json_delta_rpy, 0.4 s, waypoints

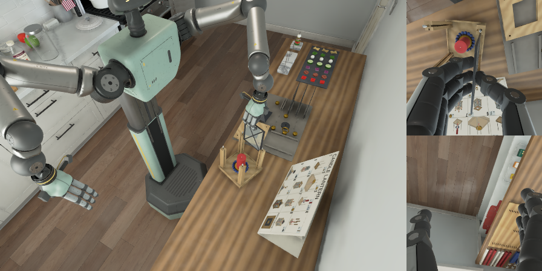R 201 -594 423, 1 0 -100, 91 41 1, 126, tips 0 -75 145, 23 74 147, 0 74 147, -23 74 147. L 547 94 321, -3 -8 -100, 29 95 -8, 0, tips 0 8 145, 23 -7 146, 0 -6 147, -23 -6 146. Base. Camera 798 -598 1188, -37 48 -80, 83 56 -6

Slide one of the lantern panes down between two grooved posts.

{"right": {"position": {"x": 0.6, "y": 0.2, "z": -0.1}, "rotation": {"roll": 0.0, "pitch": 0.1, "yaw": 0.0}, "middle": {"middle_x": 0.0, "middle_y": -0.1, "middle_z": 0.0}, "ring": {"ring_x": 0.0, "ring_y": -0.1, "ring_z": 0.0}}, "left": {"position": {"x": -0.2, "y": 0.4, "z": -87.0}, "thumb": {"thumb_x": 0.0, "thumb_y": -23.0, "thumb_z": -13.0}, "index": {"index_x": 0.0, "index_y": 12.0, "index_z": -6.0}, "middle": {"middle_x": 0.0, "middle_y": 15.9, "middle_z": -7.2}, "ring": {"ring_x": 0.0, "ring_y": 13.7, "ring_z": -6.8}}, "base": {"forward": 0.2, "left": -0.1, "turn_left": 0.0}}
